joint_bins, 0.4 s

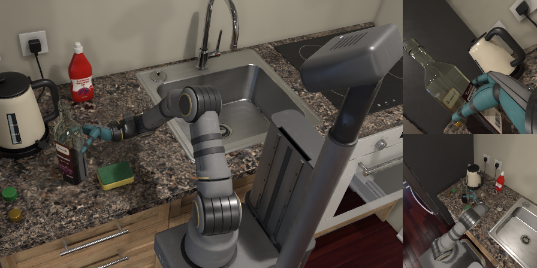R joints 104 44 21 103 85 76 -55, 297 -388 127, 83 56 0, 56 -83 0, 64, tips 13 3 106, 18 78 107, 3 82 106. Torso joints 564. Camera 478 542 1056, -39 -62 -68, -89 45 10

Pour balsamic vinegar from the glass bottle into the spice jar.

127 128 128 128 129 127 128 132 129 150 128 128 112 129 128 121 128 128
